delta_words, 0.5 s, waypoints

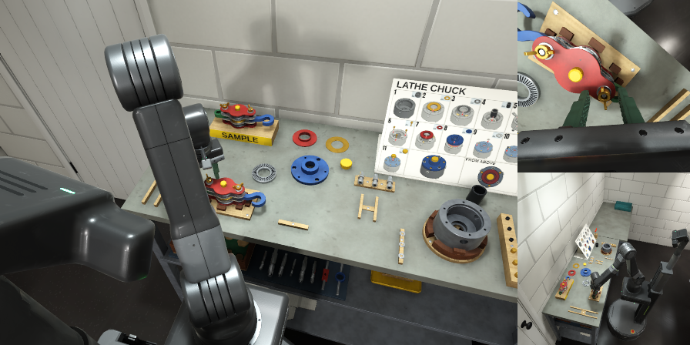R -206 822 722, 0 100 0, -91 0 -40, 40. Base. Camera 921, -5 75 67, 100 7 0

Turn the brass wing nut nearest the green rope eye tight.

R right 0 ccw 68 B500500500
